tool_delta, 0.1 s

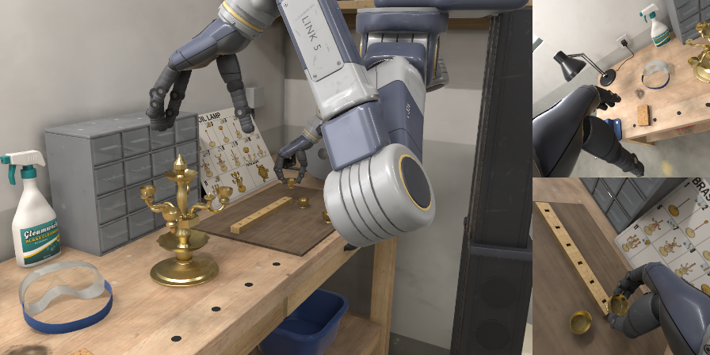R 78 445 1537, 0 100 -1, -100 0 6, 27, tips 16 25 124, 24 67 125, 6 67 125, -10 41 57, -22 41 51. L -81 122 696, 0 100 0, 96 0 -28, 96, tips 15 12 123, 21 -106 124, 4 -106 125, -13 -107 122, -28 -104 102. Base. Camera 536, 0 28 96, 100 0 0

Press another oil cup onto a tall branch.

R547529478500501500485t502520494i498489497m500490497r500502499l500500500 L500500500500500500500 B500500500
